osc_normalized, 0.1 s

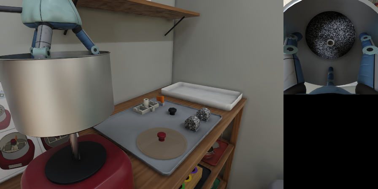R 467 85 321, 0 0 -100, 64 -77 0, 142, tips 0 -85 143, 73 44 145, -72 42 146. Base. Camera 166 258 385, 52 -79 -33, -84 -54 -2

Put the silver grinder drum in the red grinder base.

[0.000, 0.002, -0.004, 0.000, 0.000, 0.000, -1.00, 0.000, 0.007, 0.003, 0.000, 0.000, 0.000, 0.000, 0.000, 0.000, 0.000, 0.000, 0.000]
